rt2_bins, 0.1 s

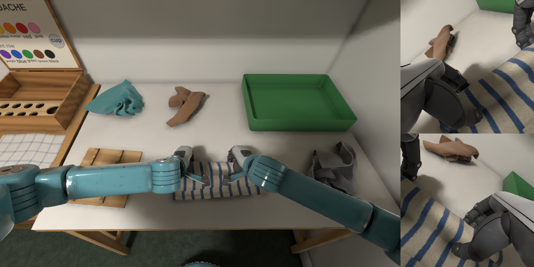R 448 -107 17, 5 16 -99, 100 1 5, 34, tips 15 23 124, 21 72 125, 4 73 125. L 447 34 17, 6 -15 -99, -100 -1 -6, 32, tips 15 -24 124, 21 -70 125, 4 -71 125. Base. Head 0 52. Camera 136 0 596, 62 0 -78, 0 -100 0

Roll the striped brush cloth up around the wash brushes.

0 128 128 129 128 128 128 205 128 128 128 128 128 128 128 128 128 128 128 129 128 129 128 211 128 128 128 128 128 128 128 128 128 128 128 128 128 128
